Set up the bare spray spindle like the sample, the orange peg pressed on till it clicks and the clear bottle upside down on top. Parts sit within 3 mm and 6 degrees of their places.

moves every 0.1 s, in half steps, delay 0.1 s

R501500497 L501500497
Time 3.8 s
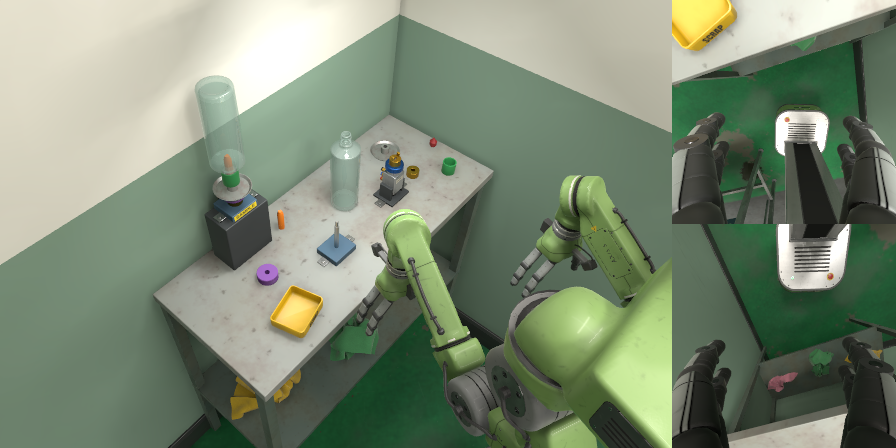C549 R624761443500600500414500450126t518426647i518574647m482574647r482426647e662724381 L537761418500600500586500551126t518574647i518426647m482426647r482574647e566724352

B502498501
B508494505
B517487511
L501500506 B526481516
B533475520
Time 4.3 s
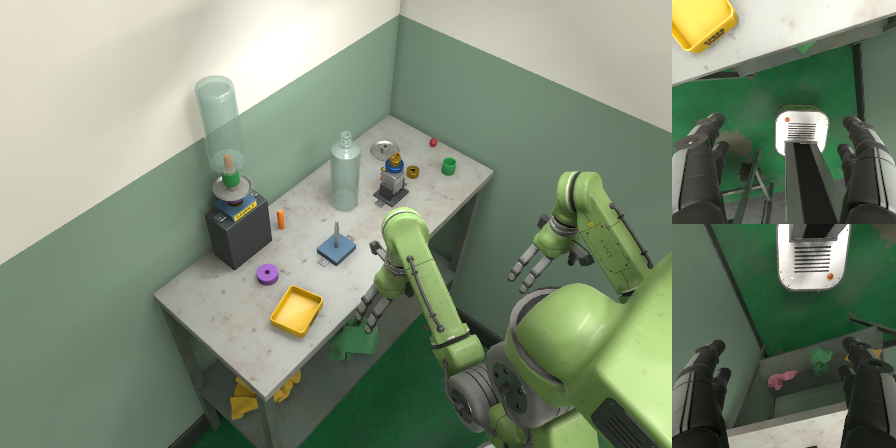C549 R622760449500600501415500447126t518426647i518574647m482574647r482426647e662724390 L536760422500600501585499553126t518574647i518426647m482426647r482574647e567724359

B539470524
B545466527
B549464530
B552462532
B553461533
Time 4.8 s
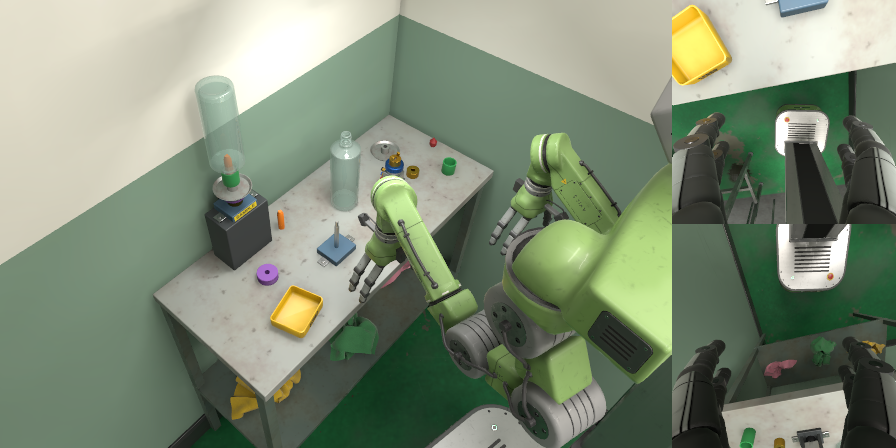C549 R614761481500600500421500439126t518426647i518574647m482574647r482426647e660724425 L531761445500600500579500562126t518574647i518426647m482426647r482574647e569724383

B554460533
B553461532
R500498500 B551463531
B547466529
B541469526
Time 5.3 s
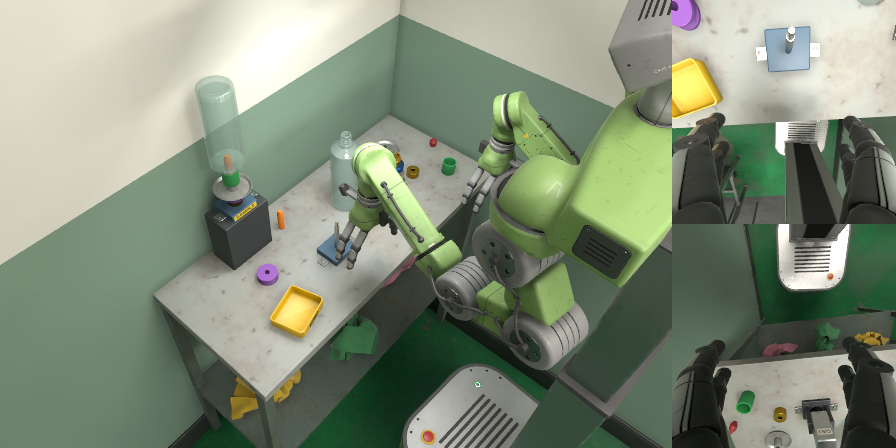C549 R600761514500600500429500430126t518426647i518574647m482574647r482426647e652724464 L522761468500600500571500571126t518574647i518426647m482426647r482574647e567724411

B534474522
B528479517
B520485512
B511491507
hold
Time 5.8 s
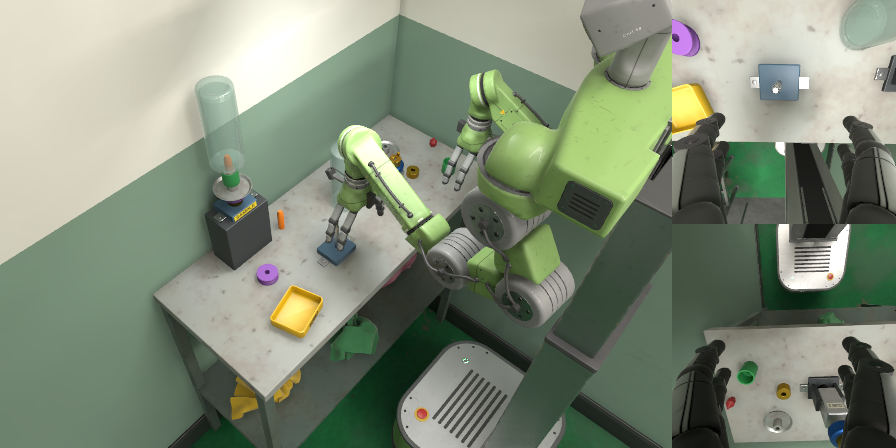C549 R592761529500600500433500425126t518426647i518574647m482574647r482426647e648724482 L517761479500600500566500575126t518574647i518426647m482426647r482574647e566723424

hold
hold
hold
hold
hold
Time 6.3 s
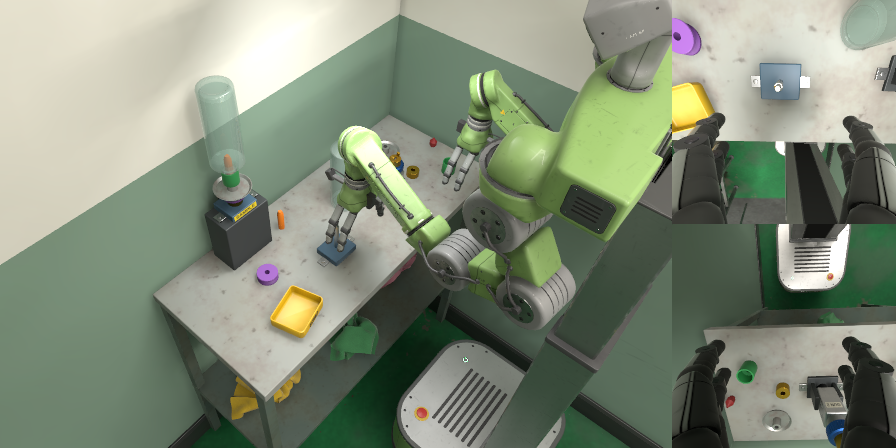C549 R592760528500600500433500425126t518426647i518574647m482574647r482426647e647724482 L517761478500600500566500575126t518574647i518426647m482426647r482574647e565724424

hold
hold
hold
R495500503500498500500t500501500i500499500m500499500r500501500 L495496491
R486502512500494500500t500507500i500494500m500494500r500506500 L484492486500498500500
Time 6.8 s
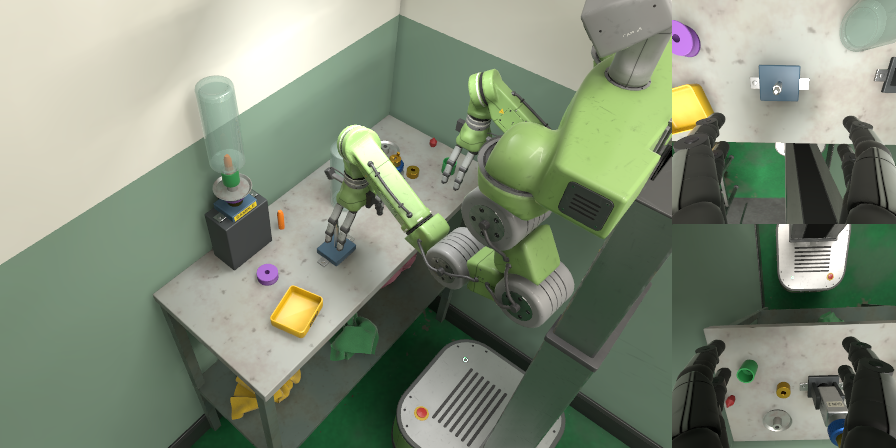C549 R592761529500600500434500425126t518426647i518574647m482574647r482426647e647724482 L516760478500600500566500575126t518574647i518426647m482426647r482574647e565723424

R481504519500488500500t500512500i500488500m500488500r500512500e476508519 L462484475500492500500
R477504524500480500500t500511500i500489500m500489500r500511500 L441476466500484500500
R471504527501470502500t500509499i500489499m500489499r500511499 L421468454500474500500
R468504529501462502500t500506500i500489500m500489500r500511500e467508527 L408464443500466500500
R469506528500456500500t500505500i500489500m500489500r500511500 L406464439499462503500
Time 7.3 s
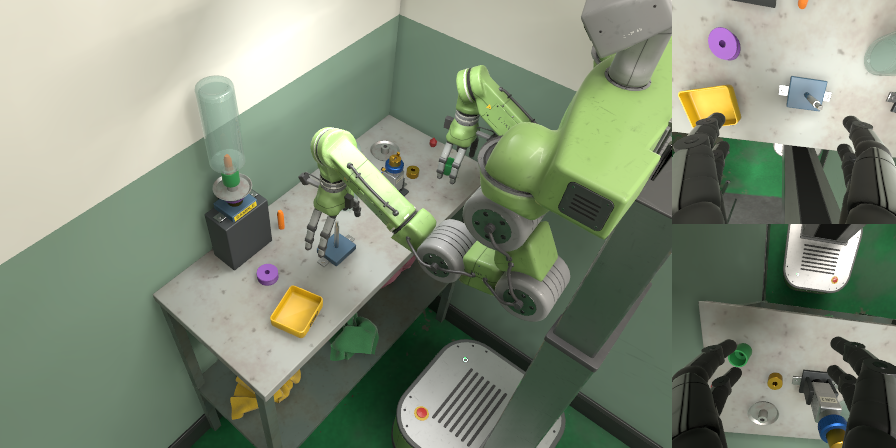C549 R584762536500600499453500412099t518441647i518557647m482557647r482443647e639726489 L499754468501600500551499586126t518574647i518426647m482426647r482574647e557717426

R471506527500454500500t500505500i500488500m500488500r500512500 L407462441499462503500
R473504526501454502500t500507500i500489500m500489500r500511500 L417464447499468503500
R473504526501454502500t500508500i500489500m500489500r500511500 L432468453499476503500
R474506528503454501500t500508500i500488500m500488500r500512500 L453476466499486503500
R474506528503454501500t500509500i500488500m500488500r500512500 L471484479
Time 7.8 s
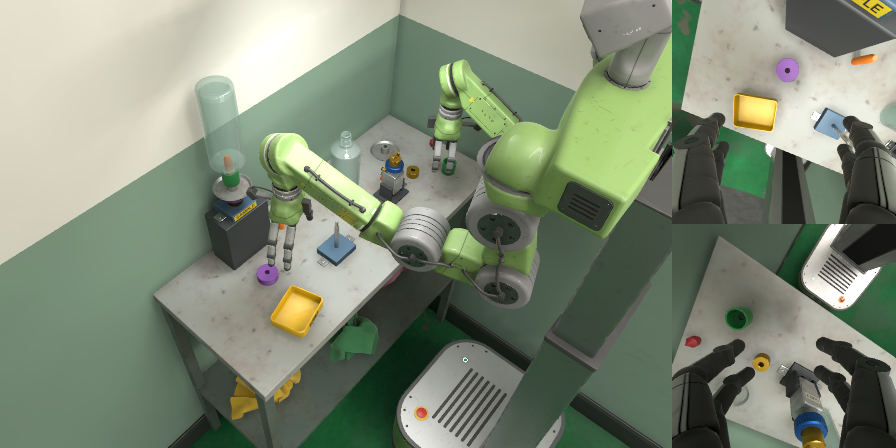C549 R576764543501600500495500400073t518452647i518541647m482541647r482459647e631725495 L478746455500600500527499596126t518574647i518426647m482426647r482574647e544710426

R475506525501454502500t500509500i500489500m500489500r500511500e474504523 L487492489
R475506525501454502500t500509500i500495500m500495500r500505500e472506524
R473508526501454502500t500510500i500495500m500495500r500505500 L503498501500500500500
R476510527501454502500t500504500i500498500m500498500r500502500
R477514526501456502500t500512498i500479495m500479495r500521495
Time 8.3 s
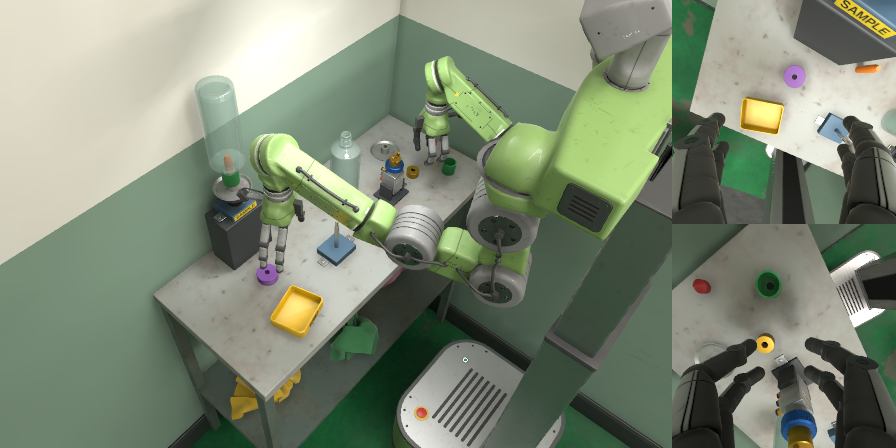C549 R568767551500600500538500408049t518465647i518530647m482530647r482470647e624725502 L476745453500600500527500596126t518574647i518426647m482426647r482574647e543709426

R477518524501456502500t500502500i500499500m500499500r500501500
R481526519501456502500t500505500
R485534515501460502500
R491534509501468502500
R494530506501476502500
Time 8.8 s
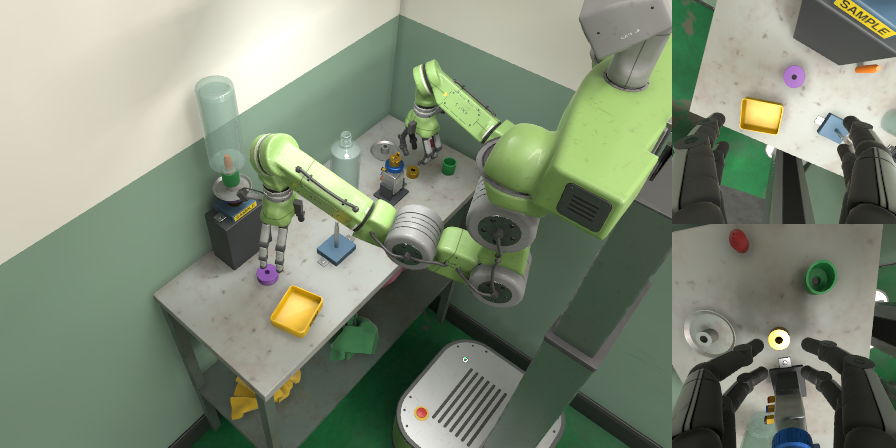C549 R563775556500600500570500429041t518471646i518528647m482528647r482472647e620726506 L476745453500600500527500596126t518574647i518426647m482426647r482574647e543710426

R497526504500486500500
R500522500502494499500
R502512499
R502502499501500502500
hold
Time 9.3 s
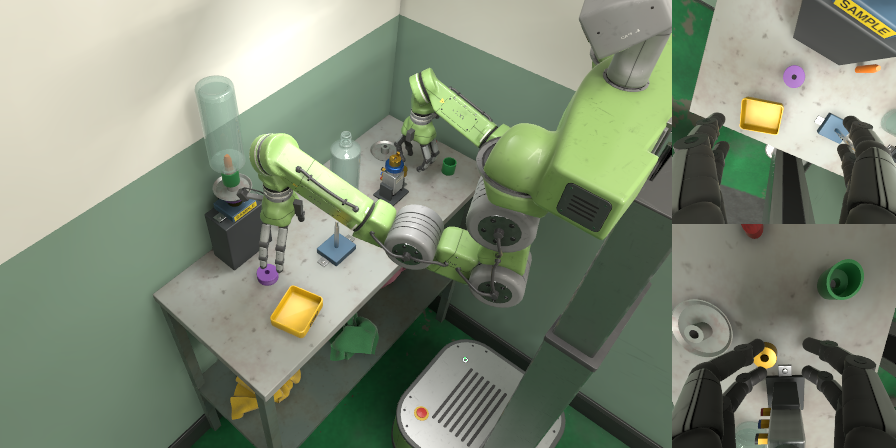C549 R562779556500600500575500434042t518471646i518529647m482529647r482471647e620728506 L476745453500600500527500596126t518574647i518426647m482426647r482574647e543709426

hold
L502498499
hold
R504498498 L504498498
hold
